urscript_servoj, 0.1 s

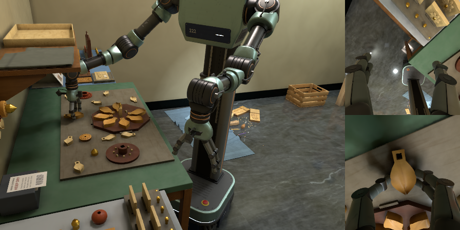R joints 23 34 49 31 -78 124, 482 -545 32, 0 0 -100, -83 -56 0, 47, tips 0 -32 145, 12 32 146, -12 32 146. L joints 50 0 48 0 -98 90, 656 237 191, 0 0 -100, 0 -100 0, 126, tips 0 75 145, 12 -74 147, -12 -74 147. Torso joints 802. Base. Camera 1312 516 720, -77 -44 -47, -52 85 5
servoj([0.4028, 0.5894, 0.8576, 0.5471, -1.3583, 2.1711]) # right
rq_move(161) # right
set_thumb([0.000, -0.032, 0.145]) # right
set_index([0.012, 0.032, 0.146]) # right
set_middle([-0.012, 0.032, 0.146]) # right
servoj([0.8813, -0.0007, 0.8349, -0.0013, -1.7152, 1.5717]) # left
rq_move(0) # left
set_thumb([0.000, 0.075, 0.145]) # left
set_index([0.012, -0.074, 0.147]) # left
set_middle([-0.012, -0.074, 0.147]) # left
set_torso([0.802])
set_base([0.000, 0.000, 0.0000])

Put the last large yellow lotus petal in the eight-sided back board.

servoj([0.3385, 0.6147, 0.9836, 0.5806, -1.4138, 2.1961]) # right
rq_move(192) # right
set_thumb([0.000, -0.014, 0.140]) # right
set_index([0.012, 0.018, 0.143]) # right
set_middle([-0.012, 0.018, 0.143]) # right
servoj([0.8792, -0.0007, 0.8394, -0.0013, -1.7173, 1.5717]) # left
set_base([0.000, 0.000, -0.0002])
